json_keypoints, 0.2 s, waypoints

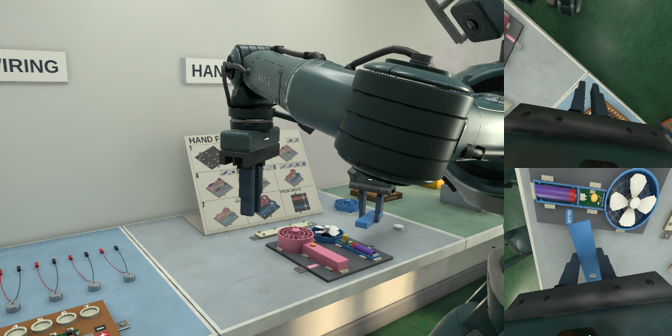R 282 -192 72, 1 -1 -100, 98 -18 1, 31. L 380 328 233, 1 0 -100, 0 100 0, 12. Base. Camera 120 847 417, 44 -88 -21, -89 -45 1
{"right": {"points": [280.7, -191.7, 192.4, 256.5, -187.6, 72.2, 307.0, -197.1, 72.7]}, "left": {"points": [379.1, 327.8, 352.8, 380.0, 343.7, 232.8, 379.9, 312.1, 232.8]}, "base": [0.0, 0.0, 0.000]}

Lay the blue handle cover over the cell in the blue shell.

{"right": {"points": [280.3, -158.6, 192.4, 258.8, -166.8, 72.2, 304.5, -150.8, 72.7]}, "left": {"points": [379.2, 327.5, 352.3, 380.1, 343.3, 232.3, 380.0, 311.7, 232.3]}, "base": [0.7, 0.3, 0.000]}
